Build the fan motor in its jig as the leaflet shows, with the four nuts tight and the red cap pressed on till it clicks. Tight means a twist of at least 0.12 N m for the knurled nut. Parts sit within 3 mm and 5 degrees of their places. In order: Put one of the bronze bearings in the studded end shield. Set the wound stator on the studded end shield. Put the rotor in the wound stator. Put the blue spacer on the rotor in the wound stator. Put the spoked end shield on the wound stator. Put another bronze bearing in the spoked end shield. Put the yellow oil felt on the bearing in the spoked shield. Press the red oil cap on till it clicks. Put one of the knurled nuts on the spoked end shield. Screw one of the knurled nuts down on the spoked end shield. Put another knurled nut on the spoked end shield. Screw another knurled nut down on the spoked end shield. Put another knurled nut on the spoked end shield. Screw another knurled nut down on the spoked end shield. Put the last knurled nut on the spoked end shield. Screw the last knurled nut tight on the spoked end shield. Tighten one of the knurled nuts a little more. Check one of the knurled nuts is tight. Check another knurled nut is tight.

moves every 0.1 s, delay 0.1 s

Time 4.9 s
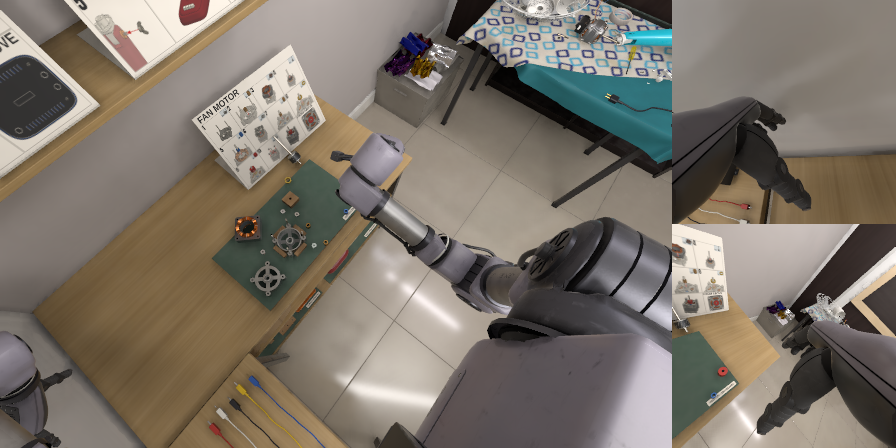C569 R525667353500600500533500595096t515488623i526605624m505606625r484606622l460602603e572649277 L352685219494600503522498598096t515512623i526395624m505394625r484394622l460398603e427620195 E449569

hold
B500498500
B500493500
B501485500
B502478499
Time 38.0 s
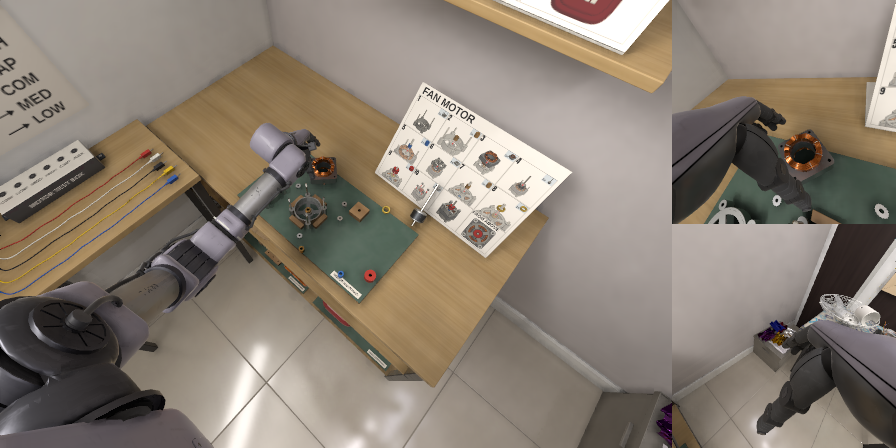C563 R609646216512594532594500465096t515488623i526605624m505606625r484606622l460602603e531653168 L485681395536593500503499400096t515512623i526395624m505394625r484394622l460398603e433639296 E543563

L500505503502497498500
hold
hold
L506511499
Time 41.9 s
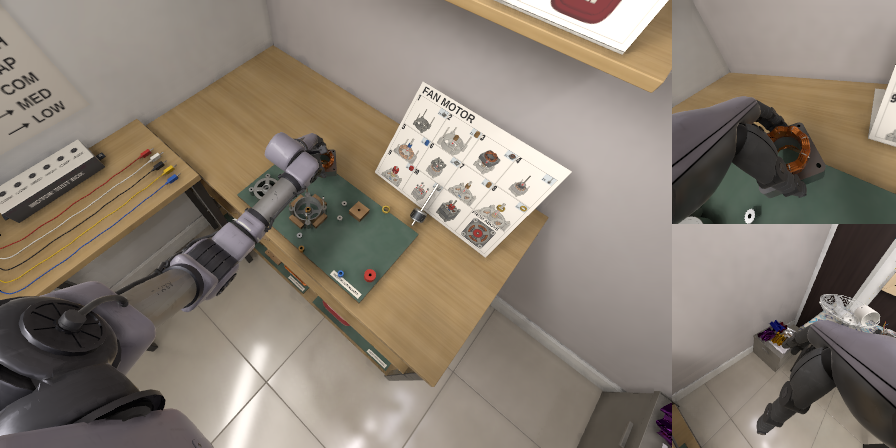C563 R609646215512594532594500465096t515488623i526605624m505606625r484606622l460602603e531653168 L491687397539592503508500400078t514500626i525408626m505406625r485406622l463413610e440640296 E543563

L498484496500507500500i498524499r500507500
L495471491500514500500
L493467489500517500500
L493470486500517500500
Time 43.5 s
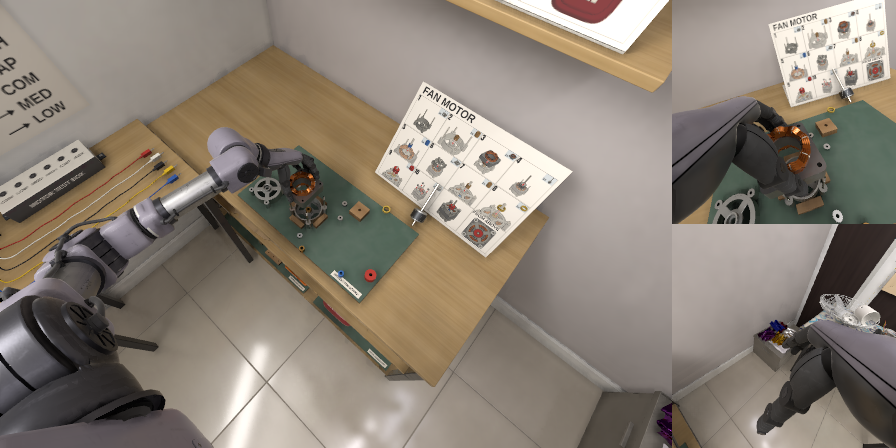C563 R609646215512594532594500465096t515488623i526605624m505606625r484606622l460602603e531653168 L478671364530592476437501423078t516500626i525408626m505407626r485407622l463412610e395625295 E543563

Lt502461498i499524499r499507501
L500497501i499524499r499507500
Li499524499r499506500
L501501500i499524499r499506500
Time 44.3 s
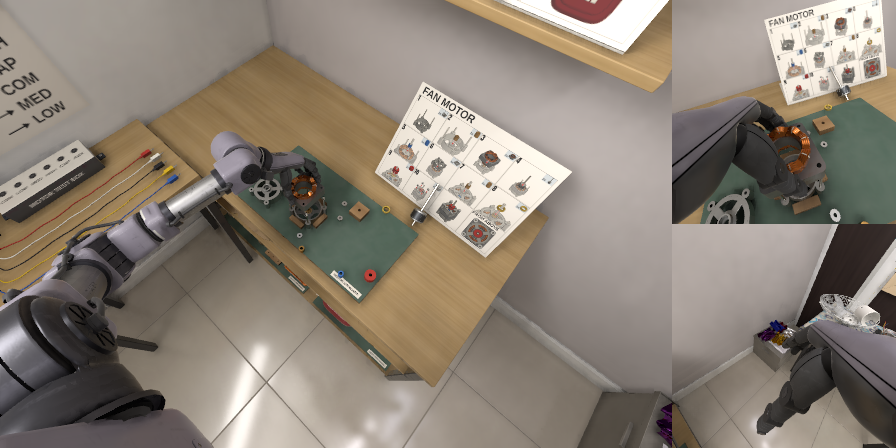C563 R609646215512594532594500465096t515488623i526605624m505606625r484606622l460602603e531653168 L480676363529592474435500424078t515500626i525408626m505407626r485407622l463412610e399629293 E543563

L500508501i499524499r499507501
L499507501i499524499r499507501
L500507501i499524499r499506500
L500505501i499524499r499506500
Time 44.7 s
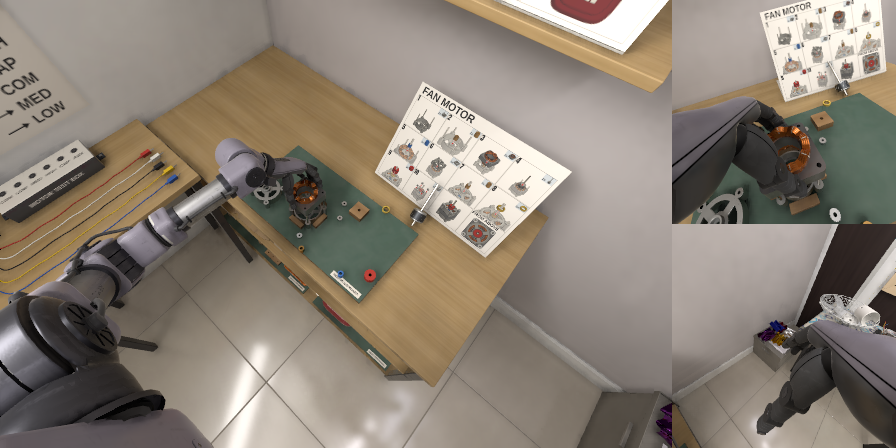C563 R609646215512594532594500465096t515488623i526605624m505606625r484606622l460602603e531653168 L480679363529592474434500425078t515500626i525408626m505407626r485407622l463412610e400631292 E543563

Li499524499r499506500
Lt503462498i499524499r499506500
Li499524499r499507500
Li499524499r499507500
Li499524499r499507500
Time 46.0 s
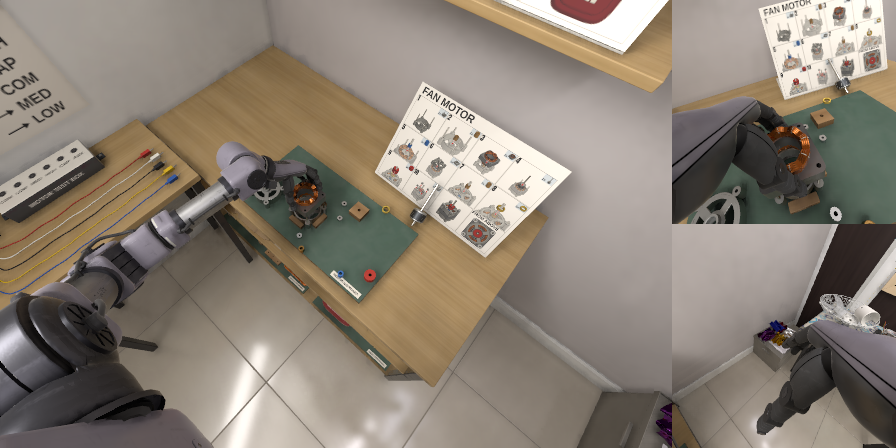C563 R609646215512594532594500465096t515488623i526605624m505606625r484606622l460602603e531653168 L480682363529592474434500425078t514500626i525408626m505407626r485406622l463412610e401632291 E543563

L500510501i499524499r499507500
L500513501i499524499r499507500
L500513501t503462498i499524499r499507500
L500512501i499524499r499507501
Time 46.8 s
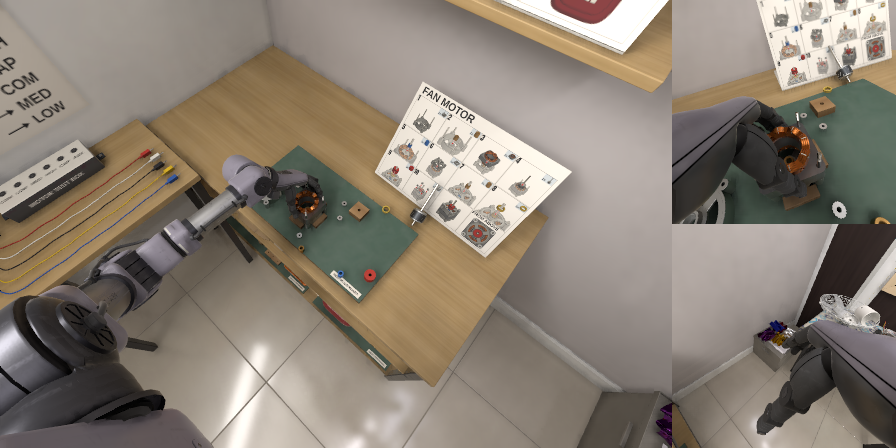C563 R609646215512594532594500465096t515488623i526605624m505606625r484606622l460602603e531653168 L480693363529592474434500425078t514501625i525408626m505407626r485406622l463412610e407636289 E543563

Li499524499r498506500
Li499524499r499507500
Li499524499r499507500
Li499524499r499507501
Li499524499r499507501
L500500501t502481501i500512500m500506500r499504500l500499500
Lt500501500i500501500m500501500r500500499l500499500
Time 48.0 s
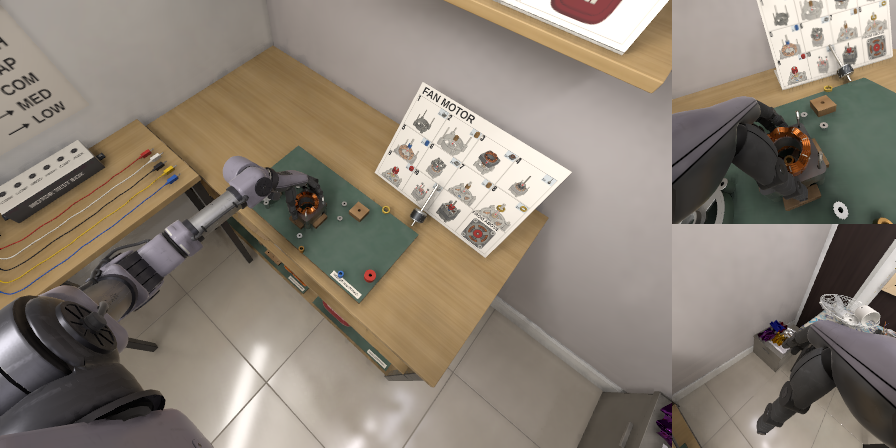C563 R609646216512594532594500465096t515488623i526605624m505606625r484606622l460602603e531653168 L480693363529592474434500425083t514504625i525406626m505406626r485405622l463412609e407636289 E543563

Lt501507499i501492500m500490500r499492500l498491496
Lt501508498i501493500m500492500r499493500l498490496
Lt501505499l498492497
Li500499500
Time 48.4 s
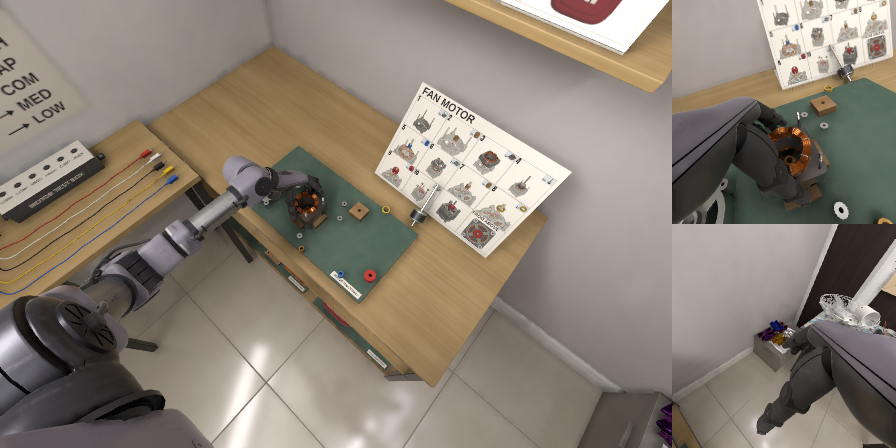C563 R609646216512594532594500465096t515488623i526605624m505606625r484606622l460602603e531653168 L480693363529592474434500425096t515510624i526397625m505396626r484397622l461403606e407636289 E543563

Lt500499500
hold
hold
hold
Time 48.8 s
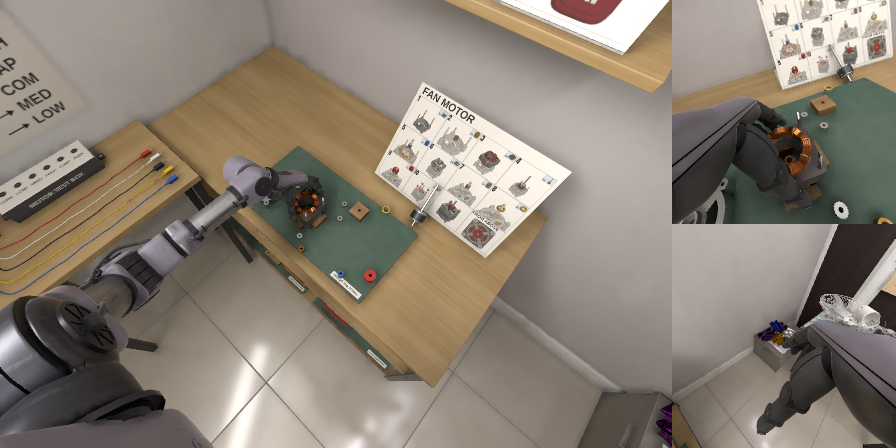C563 R609646216512594532594500465096t515488623i526605624m505606625r484606622l460602603e531653168 L480693363529592474434500425096t515510623i526397625m505396626r484396622l461401605e407636289 E543563

hold
hold
hold
L500501499
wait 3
L500487500
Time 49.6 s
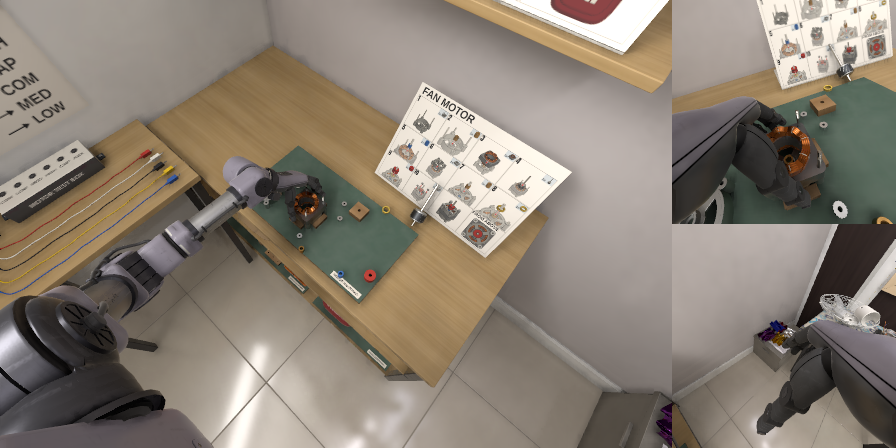C563 R609646216512594532594500465096t515488623i526605624m505606625r484606622l460602603e531653168 L480693363529592474434500425096t515510623i526397625m505396626r484396622l461401605e407637289 E543563

L500473500
L499461501
L500458500
L500472500
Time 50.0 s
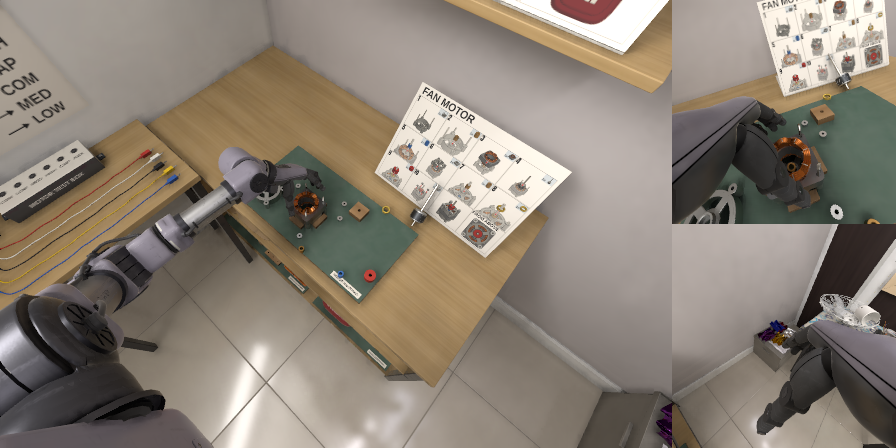C563 R609646216512594532594500465096t515488623i526605624m505606625r484606622l460602603e531653168 L480680363529592475434500424096t515510623i526397625m505396626r484396622l461401605e399630292 E543563

hold
hold
hold
L500500500
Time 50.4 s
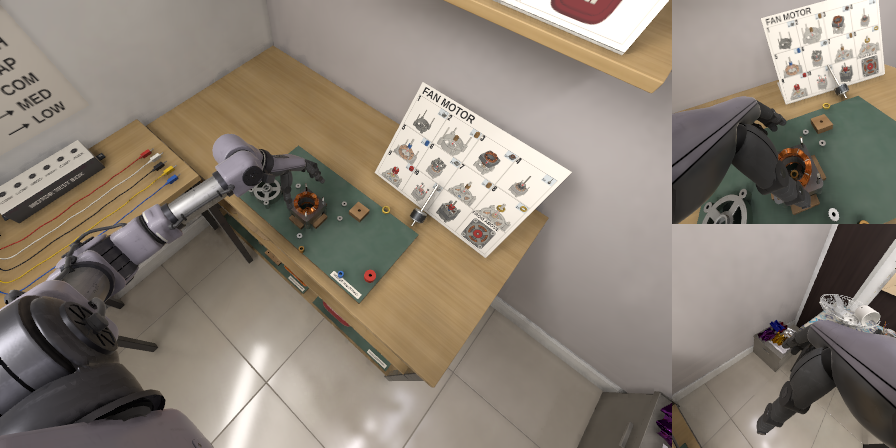C563 R609646216512594532594500465096t515488623i526605624m505606625r484606622l460602603e531653168 L480675362529592474434500425096t515510623i526397625m505396626r484396622l461401605e398629293 E543563

Li500499500r500501500
Lt500501500r502520500l501506503
Li500498500m500499500r504551485l507534503
Lt500501500m500498500r504558460l512558484
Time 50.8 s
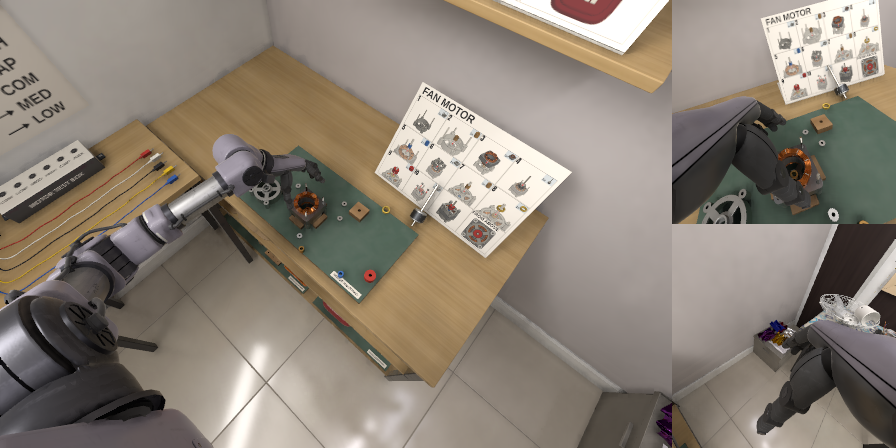C563 R609646216512594532594500465096t515488623i526605624m505606625r484606622l460602603e531653168 L480675362529592474434500425096t515511623i526396625m505396626r485409622l462405607e398629293 E543563

Lt500501500r502539447l510552457
Lr500513461l504525454
hold
Lr500500495l500499491
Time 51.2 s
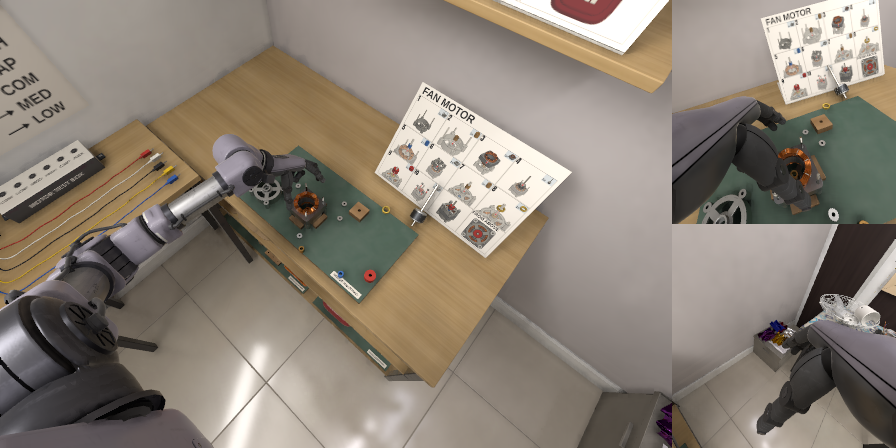C563 R609646216512594532594500465096t515488623i526605624m505606625r484606622l460602603e531653168 L480675362529592474434500425096t515512623i526395624m505394626r489460569l473463565e398629293 E543563

L501500500500499500500t500498501i499506502m500502500l500500497
L503499502501492501500t500495501i499509501m500505499
L506499504502485503500t500492502i499512501m500508500
L508500504501483503500t500490501i499511500m500510500
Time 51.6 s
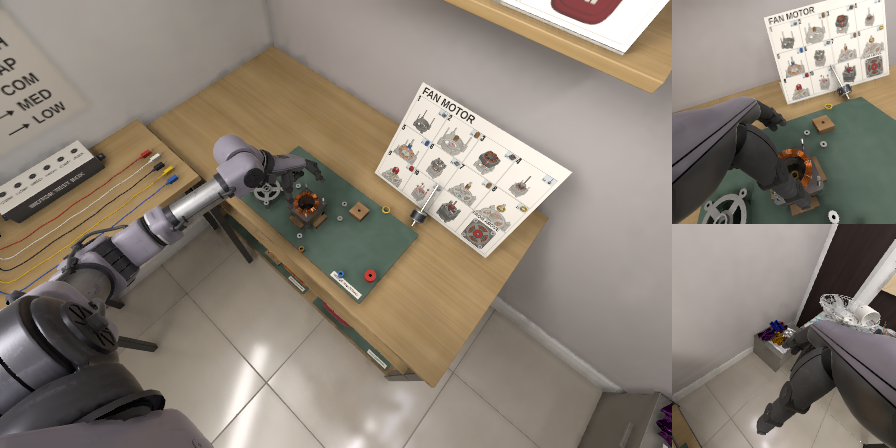C563 R609646216512594532594500465096t515488623i526605624m505606625r484606622l460602603e531653168 L481675363530593478441500419094t515509624i525402626m505397625r489460566l473463560e400632290 E543563

L509500504501482503500t500489500i499510500m500511500
L509500504502481503500t500490500i499510500m500511500
L509500504502482504500t500491500i499510500m500511500
L509500504502482504500t500491500i499511500m500511500
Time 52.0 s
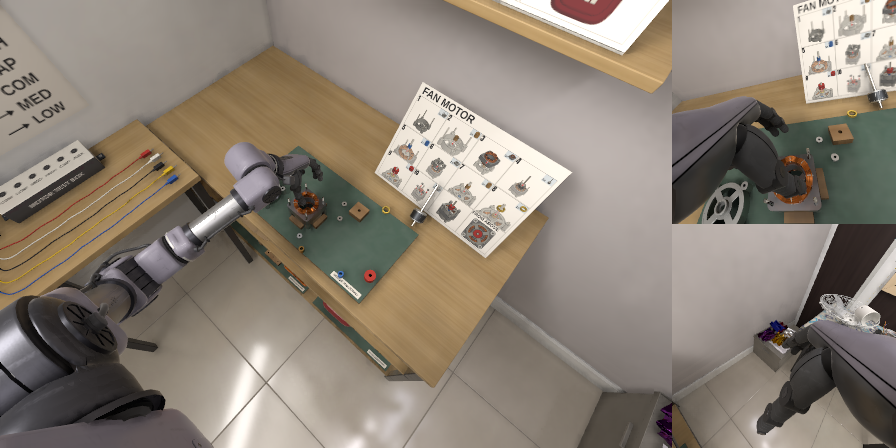C563 R609646216512594532594500465096t515488623i526605624m505606625r484606622l460602603e531653168 L484675366531594488465499406068t515496625i524416626m505411625r489460566l473463560e411641284 E543563

L509500504501481503500t500490500i499511500m500511500
L508500504501482503500t500490500i499511500m500511500
L508501504501482504500t500490500i499506500m500511500
L509501505500482504500t500490500i500504500m500505500
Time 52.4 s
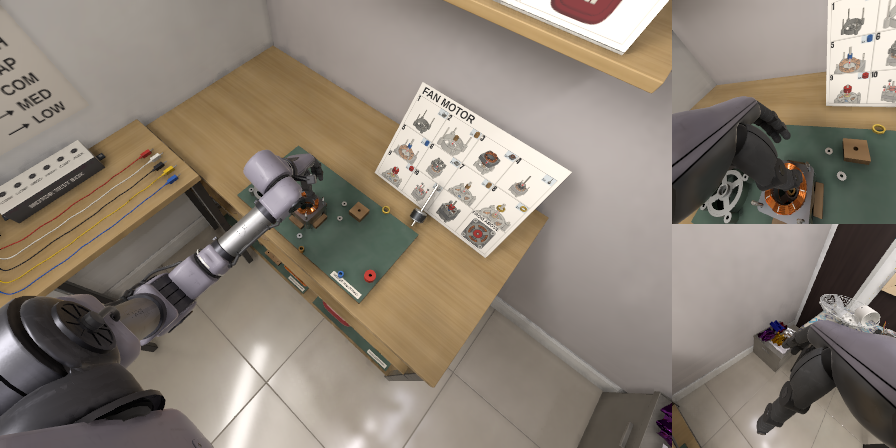C563 R609646216512594532594500465096t515488623i526605624m505606625r484606622l460602603e531653168 L487675368529596496489500401045t515486625i523428626m505423625r489460566l473463560e422646280 E543563

L510500505499482504500t500496500m500505500
L509500505499481504500t500496500
L509500504499481504500t500497499i500502499
L509501504499482504500t501490498i500504499m500504499r500500498l500499498
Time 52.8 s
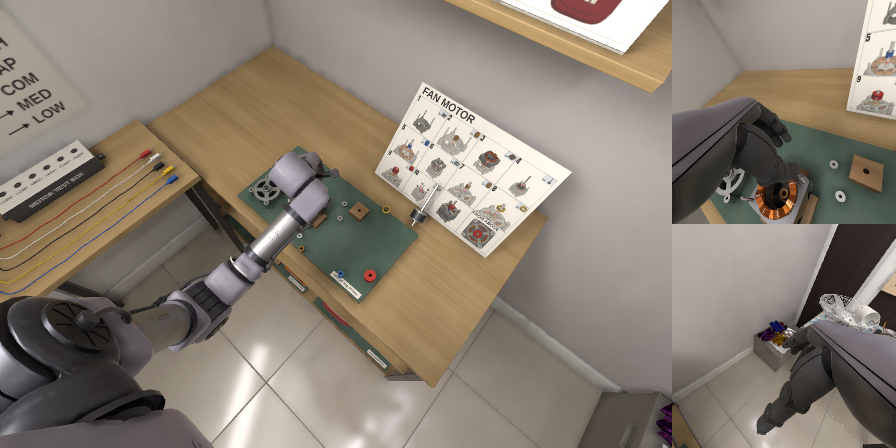C563 R609646216512594532594500465096t515488623i526605624m505606625r484606622l460602603e531653168 L491675370524597503517499401031t515478625i522432626m505431625r489460566l473463560e439649278 E543563

L510501505499482504500t500498500i500499500m500501500r500501500l500499500
L509500505499481504500m500499500r500500501
L509501505499482504500r500500501l500500501
L508502505499482504500m500499500
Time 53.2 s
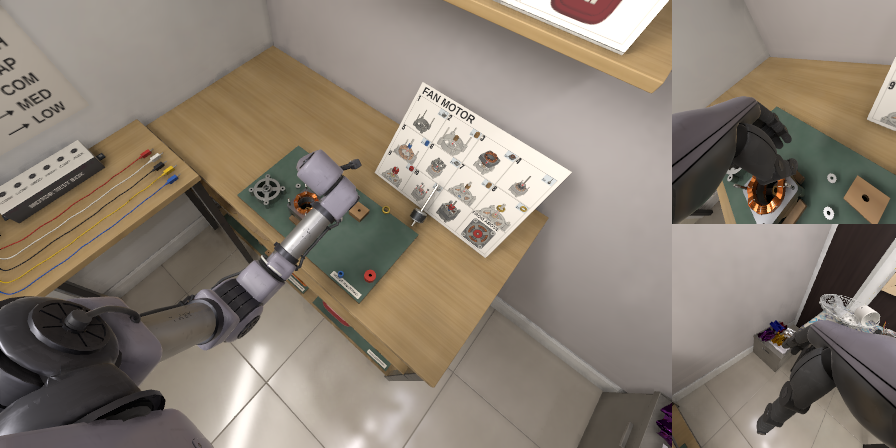C563 R609646216512594532594500465096t515488623i526605624m505606625r484606622l460602603e531653168 L495675372516598507547499412027t515474624i522432625m505432625r489460566l473462559e457646280 E543563

L508503505499482504500
L508504505498482503500
L507505504497482503500
L507505505498482503500
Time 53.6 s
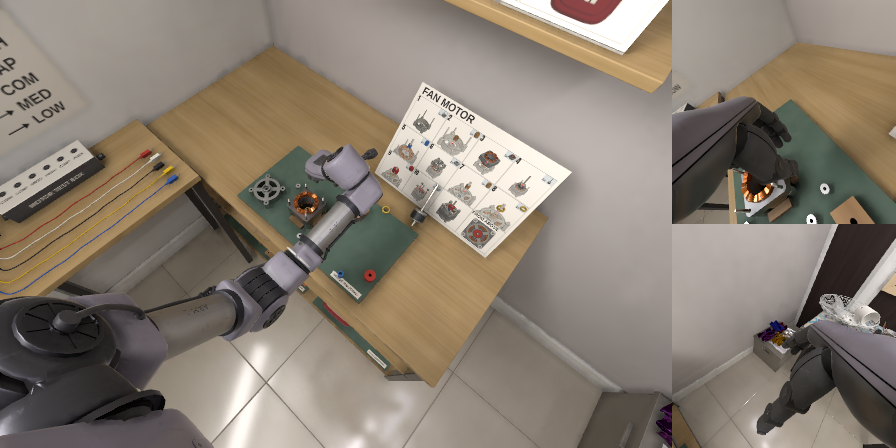C563 R609646216512594532594500465096t515488623i526605624m505606625r484606622l460602603e531653168 L498677375509599508569500428028t515474625i522431625m505432625r489460566l473462560e469640285 E543563

L507505504498483502500
L504503502499489501500
L501501501
hold
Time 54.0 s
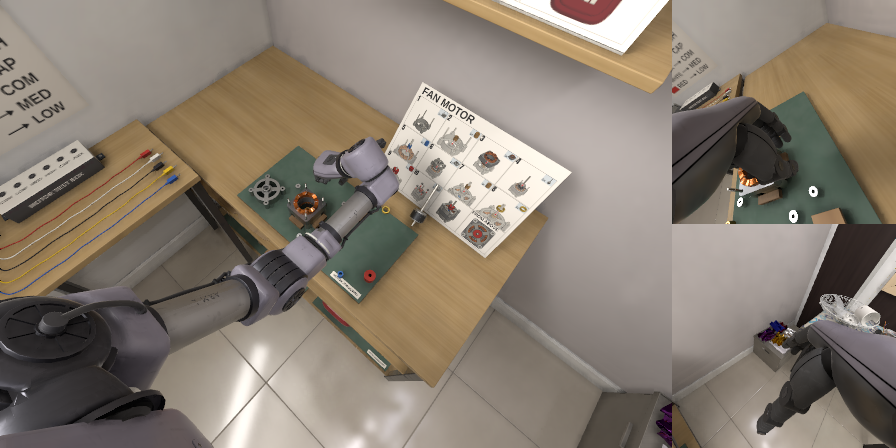C563 R609646216512594532594500465096t515488623i526605624m505606625r484606622l460602603e531653168 L500679376505600508582500443028t515474625i522431625m505432625r489460566l473462560e474636289 E543563

hold
hold
B504495500
B511487501
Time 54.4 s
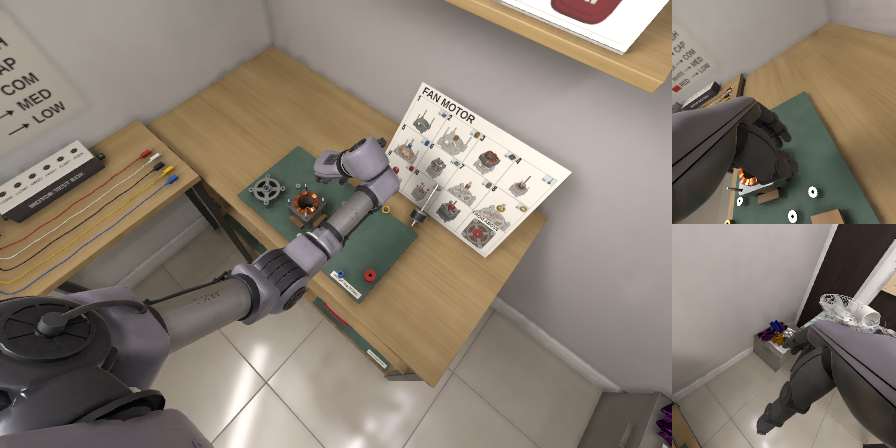C563 R609646216512594532594500465096t515488623i526605624m505606625r484606622l460602603e532653168 L500679376505600508582500443028t515474625i522431625m505432625r489460566l473462560e475636289 E543563

B519477501
B526468501
B531461502
B535456503
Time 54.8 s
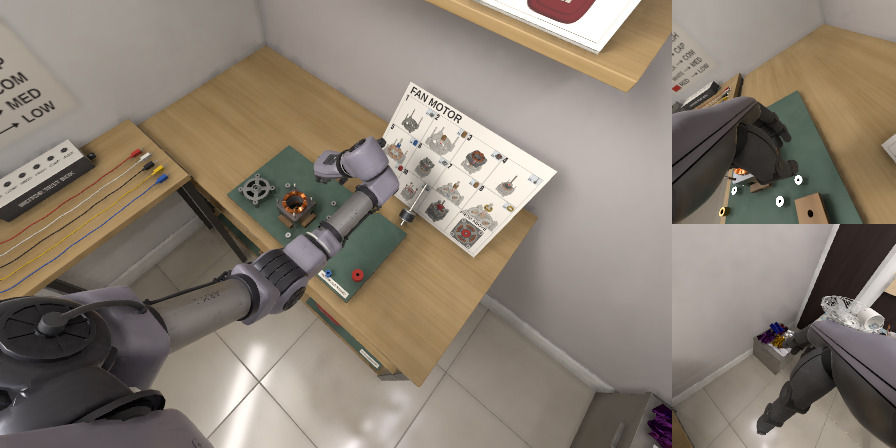C563 R609646216512594532594500465096t515488623i526605624m505606625r484606622l460602603e531653168 L500679376505600508582500443028t515474625i522431625m505432625r489460566l473462560e475636289 E543563

B539452503
B539451502
B540450502
B537454502
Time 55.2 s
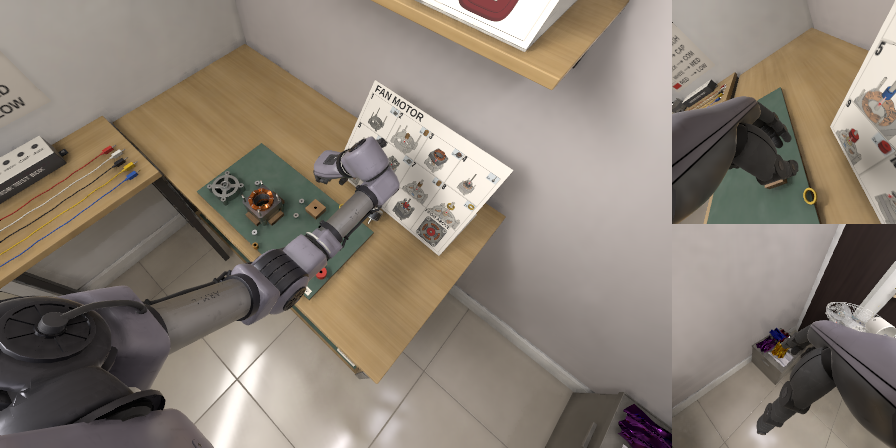C563 R609646216512594532594500465096t515488623i526605624m505606625r484606622l460602603e531653168 L500679376505600508582500443028t515474625i522431625m505432625r489460566l473462560e475636289 E543563

B534458502
B528464502
B523471501
B516480501
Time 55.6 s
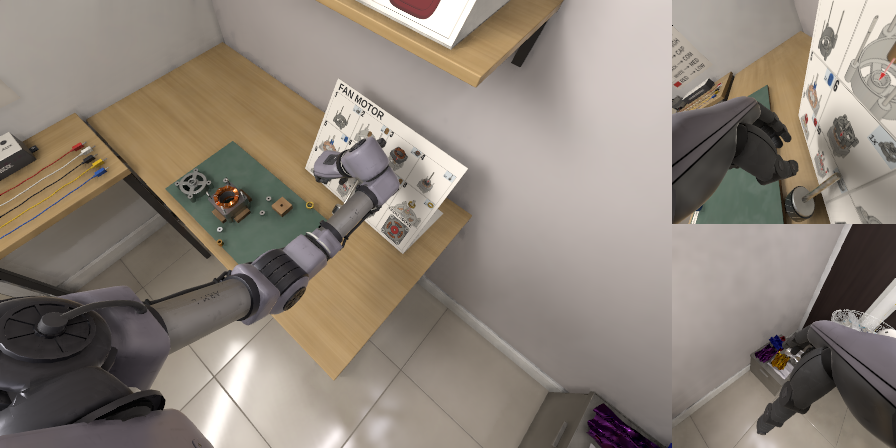C563 R609646216512594532594500465096t515488623i526605624m505606625r484606622l460602603e533653168 L500679376505600508582500443028t515474625i522431625m505432625r489460566l473462560e476636289 E543563

B509490501
hold
hold
hold
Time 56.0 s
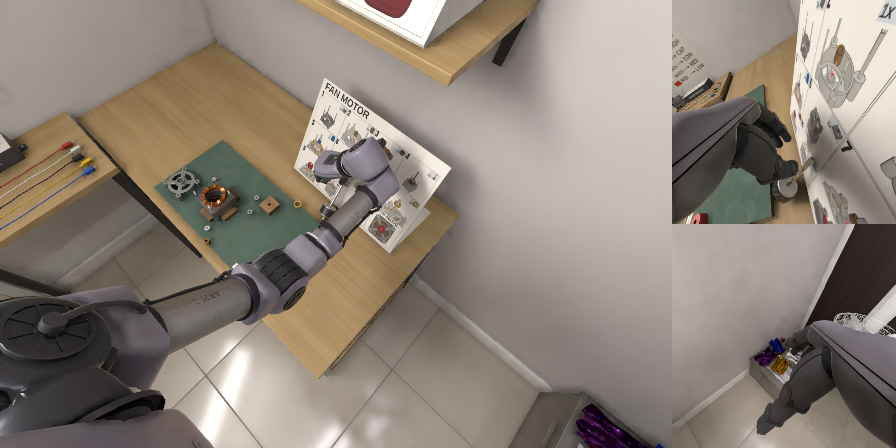C563 R609646216511594532594500465096t515488623i526605624m505606625r484606622l460602603e531653168 L500679376505600508582500443028t515474625i522431625m505432625r489460566l473462560e474636289 E543563

hold
hold
hold
hold
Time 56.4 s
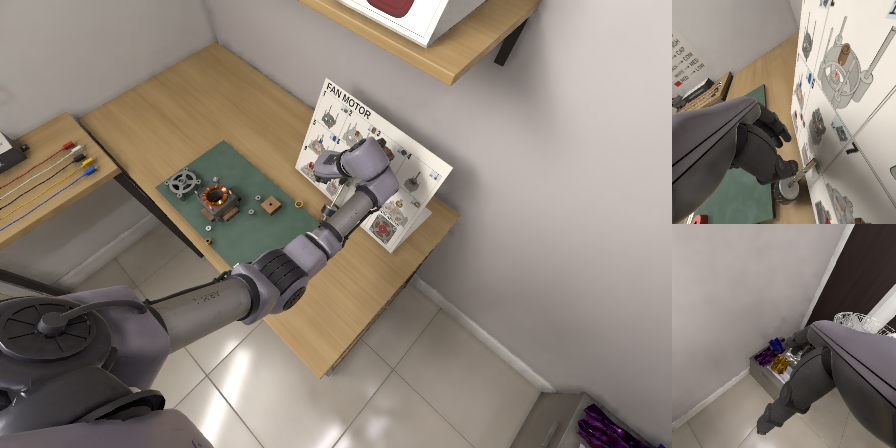C563 R609646216512594532594500465096t515488623i526605624m505606625r484606622l460602603e531653168 L500679376505600508582500443028t515474625i522431625m505432625r489460566l473462560e474636289 E543563

L507500494500501500500
L512500490500502500500
L509500492500502500500
hold
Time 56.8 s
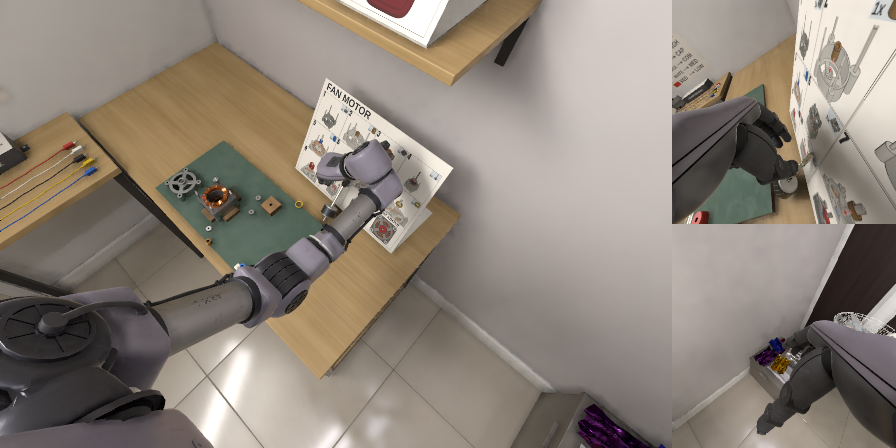C563 R609646216512594532594500465096t515488623i526605624m505606625r484606622l460602603e531653168 L503679373505600507581500441028t515474625i522431625m505432625r489460566l473462560e476636287 E543563

hold
hold
L500511499500501500500
L500521499
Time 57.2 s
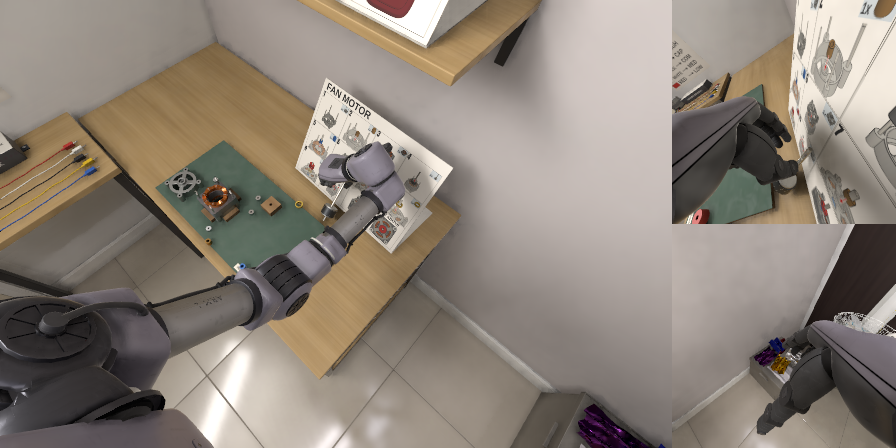C563 R609646216512594532594500465096t515488623i526605624m505606625r484606622l460602603e531653168 L504679373505600508581500441028t515474625i522431625m505432625r489460566l473462560e476636286 E543563

L500522498499501500500
L500517500
L500514501500501500500
L500511501
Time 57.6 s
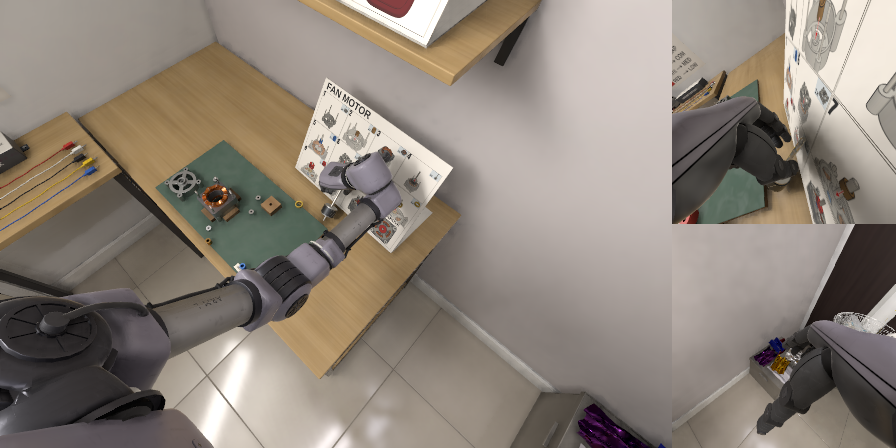C563 R609646216512594532594500465096t515488623i526605624m505606625r484606622l460602603e531653168 L503688373505600506580500440028t515474625i522431625m505432625r489460566l473462560e476637286 E543563

L500506500
hold
L500500500
hold
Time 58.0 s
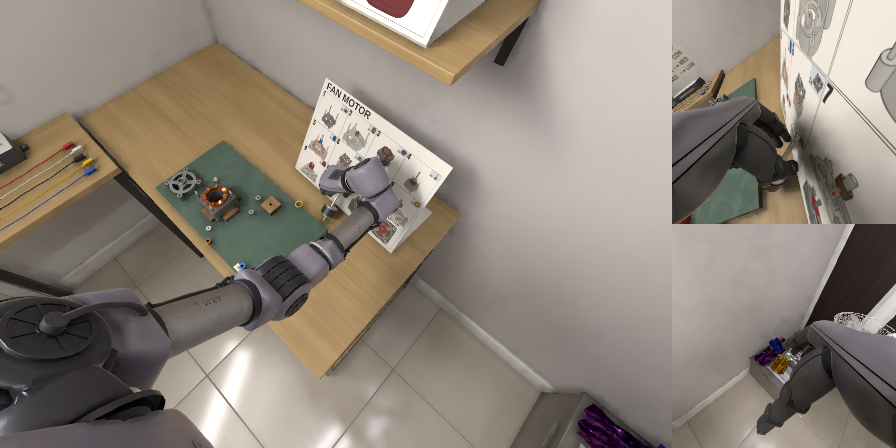C563 R609646216512594532594500465096t515488623i526605624m505606625r484606622l460602603e531653168 L503690373505600507579500439028t515474625i522431625m505432625r489460566l473462560e476637286 E543563

Lt500497500i500502500m500502500
Lt500494500i500505500m500505500
Li499505500
Lt500495500i499505500m500505500
Lt500495500i499506500m500505500
Lt500495500i499506500m500505500
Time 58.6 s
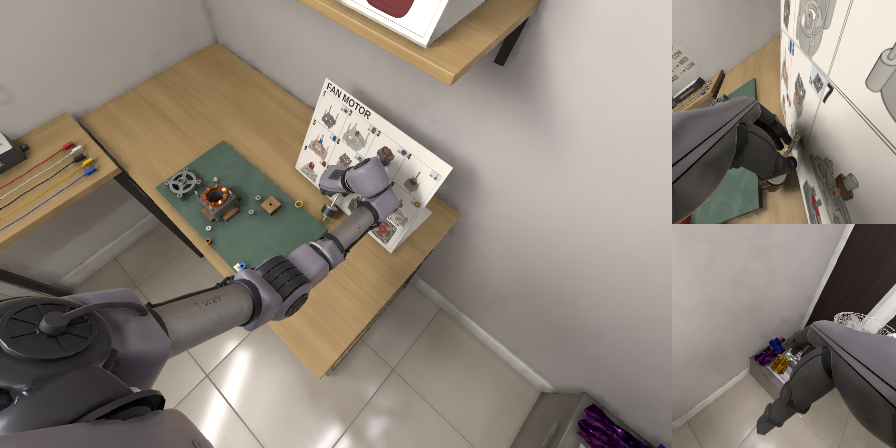C563 R609646216512594532594500465096t515488623i526605624m505606625r484606622l460602603e531653168 L503690373505600507579500439017t515468625i522437626m505437625r489460566l473462560e476637286 E543563

Lt500495500i499506500m500505500
Lt500495500i499506500m500505500
Lt500495500i499506500m500505500
Lt500500499i500502500m500505500
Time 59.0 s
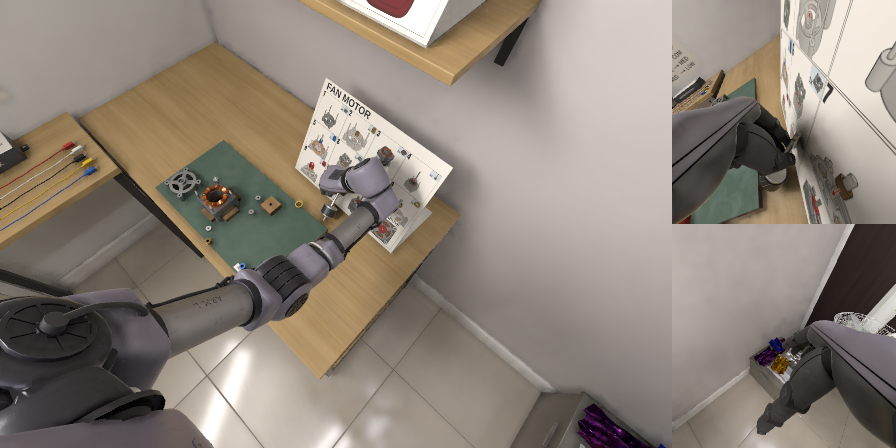C563 R609646216512594532594500465096t515488623i526605624m505606625r484606622l460602603e531653168 L504690373505600507579500439005t515463625i521443626m505443625r489460566l473462560e476637286 E543563

Lt501492497i500504498m500502498r500500499
Lt502485495i499507497m500504497r500500497l500500497
Lt502479493i499509496m500506496
Lt502482493r500500497
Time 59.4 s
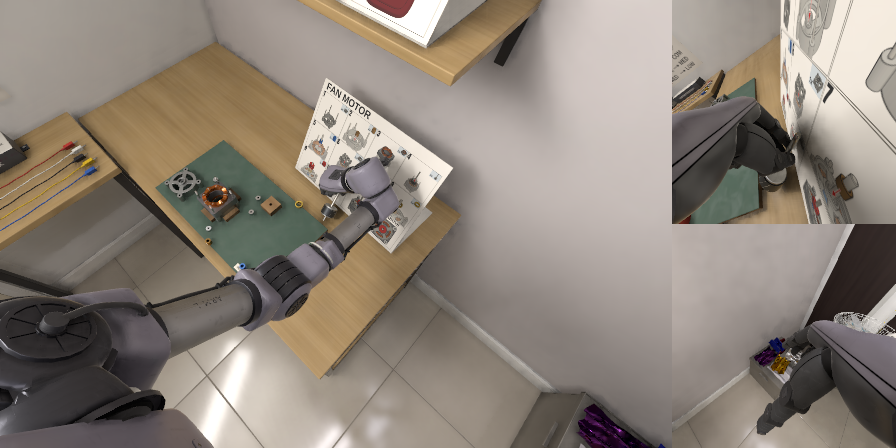C563 R609646216512594532594500465096t515488623i526605624m505606625r484606622l460602603e531653168 L503690373505600507579500439003t515462624i521445626m505444625r489460565l473462559e476637286 E543563

Li499510496m500508496r500500497l500500498
Ll500500498
Lr500500497l500500498
L500499499
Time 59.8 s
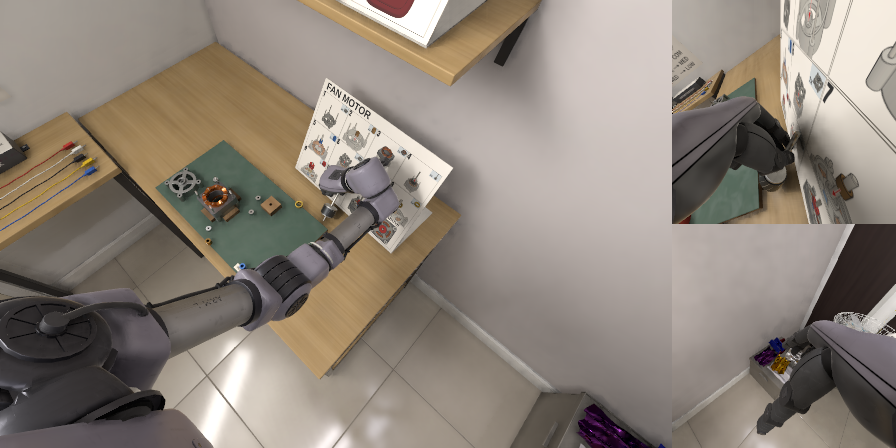C563 R609646216512594532594500465096t515488623i526605624m505606625r484606622l460602603e531653168 L503690373505600507579500439001t515461624i521445626m505445625r489460561l473462556e476637286 E543563

L498494496500500501500t502483494r500499497l500499498
L495489492500500502500
L492488489500500503500
L491488489500499503500m500507497r500499498l500499498
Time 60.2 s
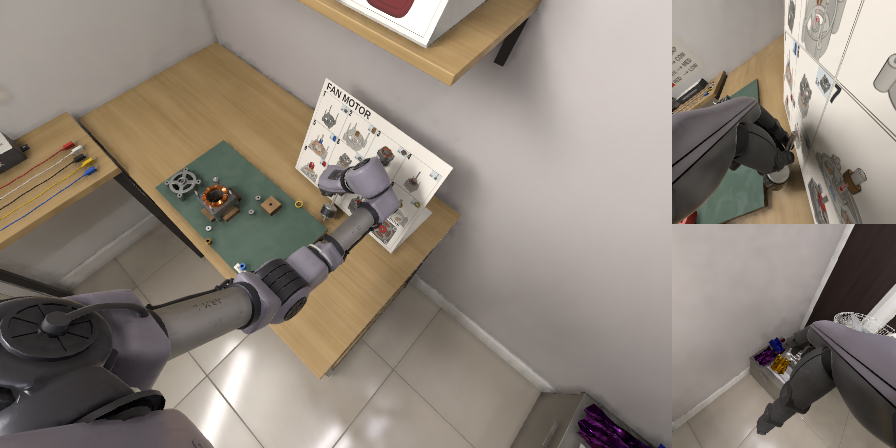C563 R609646216512594532594500465096t515488623i526605624m505606625r484606622l460602603e531653168 L502687370503600507579502439001t515461624i521445626m505445625r488459558l473461553e474639283 E543563

L491489488500499503500
L491490488500500503500
L491492487500500503500
L491493487500500503500
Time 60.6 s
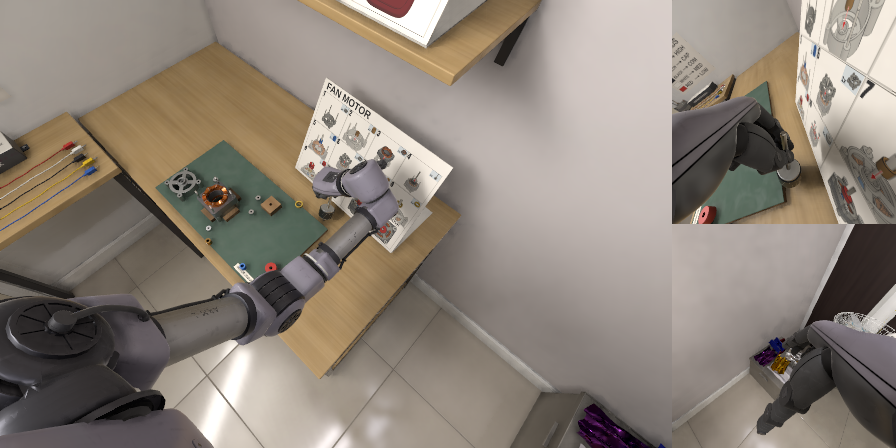C563 R609646216512594532594500465096t515488623i526605624m505606625r484606622l460602603e531653168 L498683365499600507580505440000t515459624i521446625m505445625r488458556l472460551e472642279 E543563

L490495487499500503500
L490496486499500503500m500509495r500499500l500499499
L490497486500500503500
L490497487500500503500t501488495m500511494
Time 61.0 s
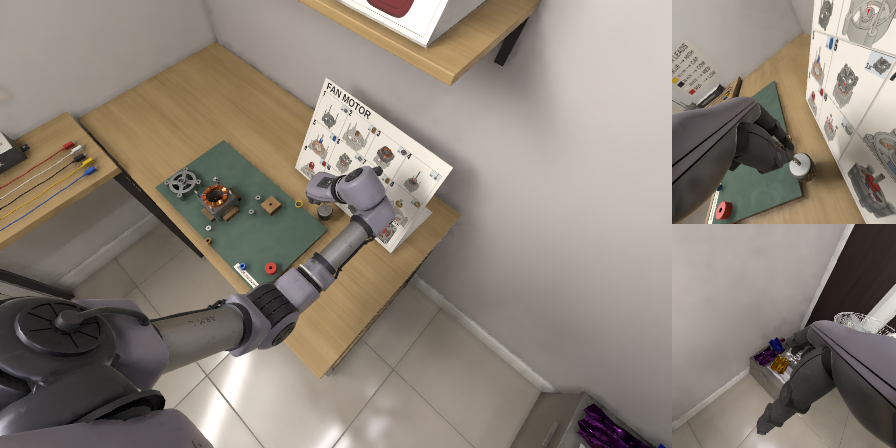C563 R609646216512594532594500465096t515488623i526605624m505606625r484606622l460602603e531653168 L494681360495600506579508440000t515457623i521449624m505444626r488458556l472460551e470644275 E543563

L494498492
L498498498500500501500
L500499501500500501500
hold
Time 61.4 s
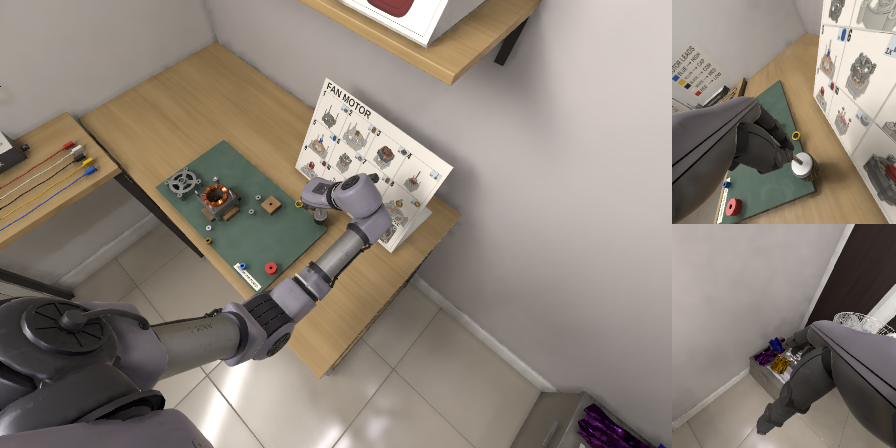C563 R609646216512594532594500465096t515488623i526605624m505606625r484606622l460602603e531653168 L491680356492599507579510439000t515458623i521449624m505444625r488457556l472459550e468646271 E543563

L500498500
L501493500
L501487500
L500484501
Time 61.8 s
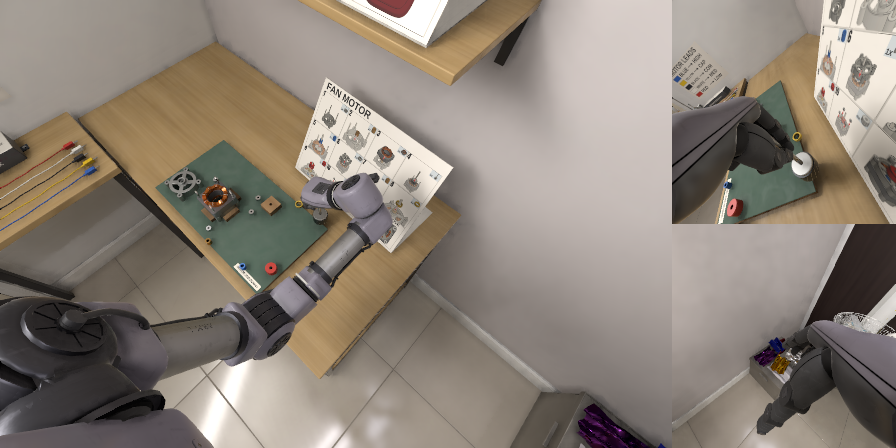C563 R609646216512594532594500465096t515488623i526605624m505606625r484606622l460602603e531653168 L491679356492599506579510440000t515458623i521449624m505444625r488457556l472459550e468646271 E543563

L500485501
L500491501
hold
hold
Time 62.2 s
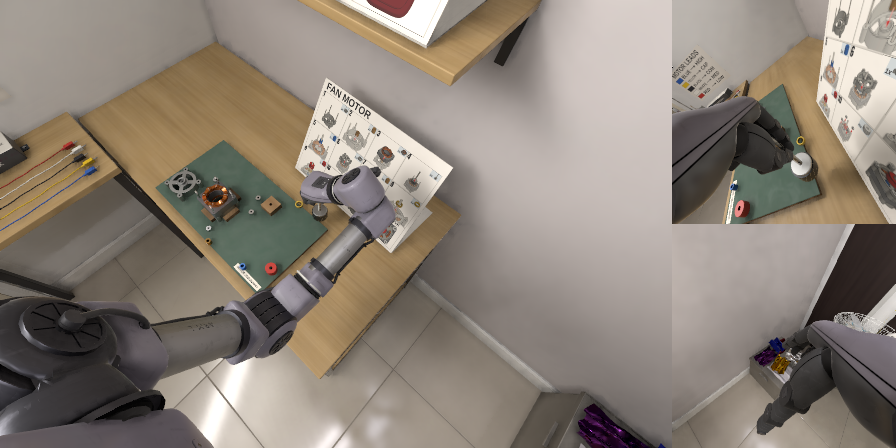C563 R609646216512594532594500465096t515488623i526605624m505606625r484606622l460602603e531653168 L491674356492599506579510439000t515458623i521449624m505444625r488457556l472459550e469645272 E543563

hold
L499492500500507500500
L499486500500514500500
L498484500501517499500t503488495
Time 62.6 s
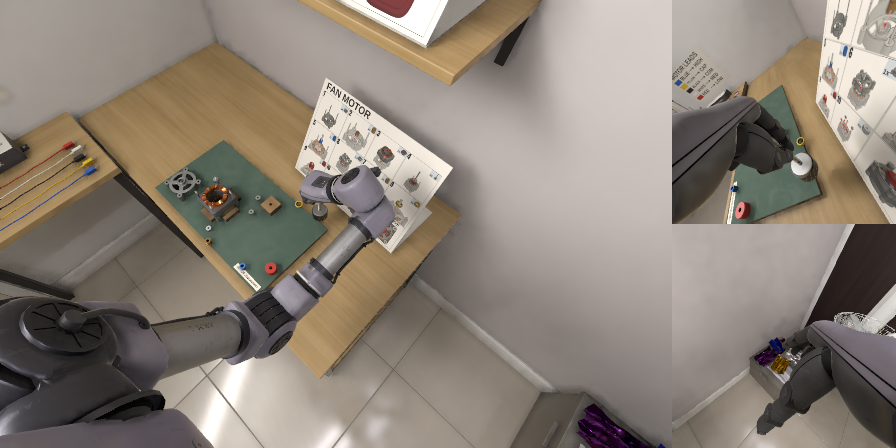C563 R609646216512594532594500465096t515488623i526605624m505606625r484606622l460602603e531653168 L491672356492599507574510434000t515458623i521449624m505444625r488457556l472459550e467646270 E543563

L498484501501518499500
L498484501500517499500
L499483501500517499500
L499483501501517499500
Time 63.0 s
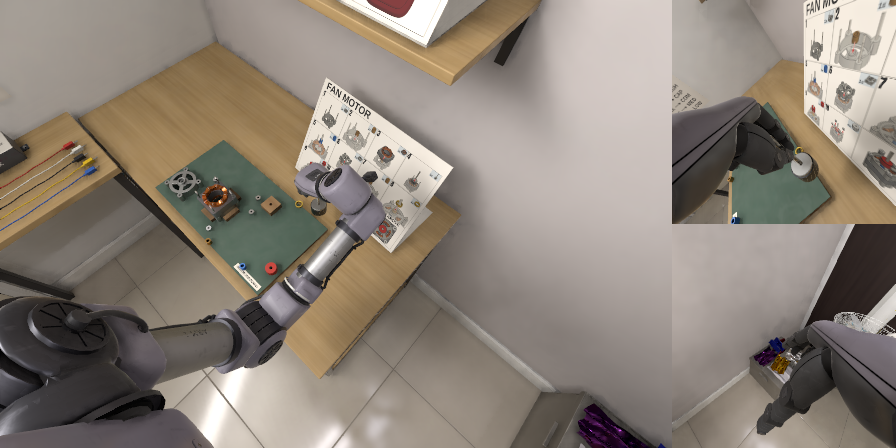C563 R609646216512594532594500465096t515488623i526605624m505606625r484606622l460602603e531653168 L490665356496600509555510417000t515458623i521449624m505445625r488457556l472459550e462649268 E543563

L498484500501517499500
L498484500501517499500
L499484501500517499500
L499483501500517499500
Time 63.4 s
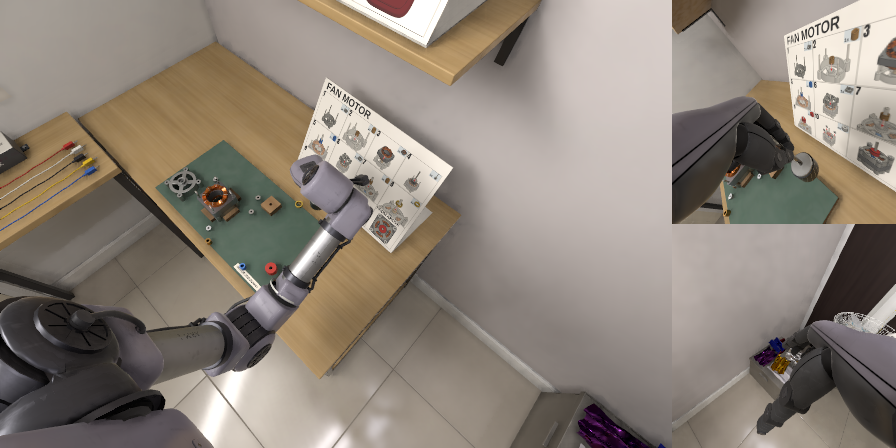C563 R609646216512594532594500465096t515488623i526605624m505606625r484606622l460602603e531653168 L490660356500599511534510407000t515458623i521449624m505445625r488457556l472459550e458650267 E543563

L498484501501517499500
L497485501500517499500
L497485501500517499500
L496487503500517499500
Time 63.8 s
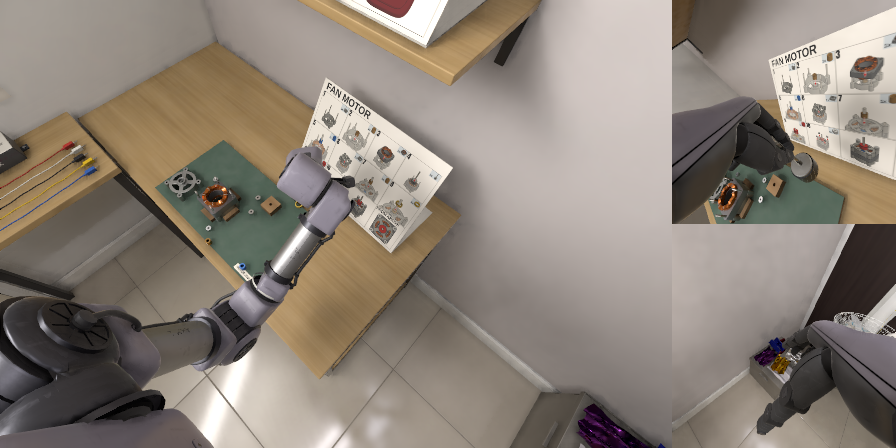C563 R609646215511594532594500465096t515488623i526605624m505606625r484606622l460602603e531653168 L489652357504599510505510401000t515458623i521449624m505445625r488457556l472459550e448650272 E543563

L493490504500517499500
L489494505500517499500
L487496506500518498500
L486498507500517498500
